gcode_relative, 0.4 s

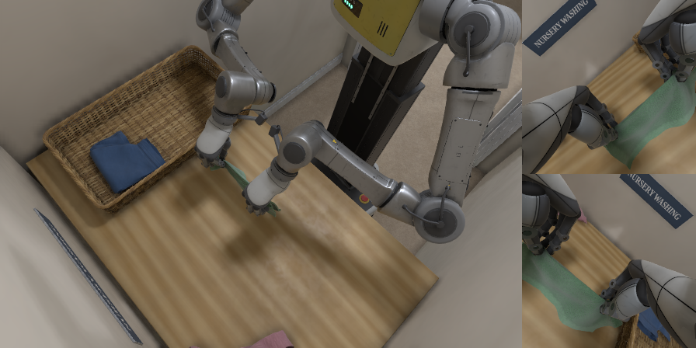R 546 -18 145, -11 -3 -99, 96 24 -12, 0, tips 17 40 135, 29 53 135, 6 57 137, -11 51 131. L 525 143 146, -12 0 -99, -99 -1 12, 0, tips 17 -40 134, 25 -57 136, 5 -57 136, -11 -51 131. Base. Camera 809 440 1089, -31 -34 -89, -80 60 6

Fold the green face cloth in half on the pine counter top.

T1 G91 G1 X-1.1 Y0.1 Z-2.5 A0.0 B0.4 C0.0 S0.0
T2 G91 G1 X-1.0 Y-0.5 Z-2.4 A0.0 B0.4 C0.0 S0.0
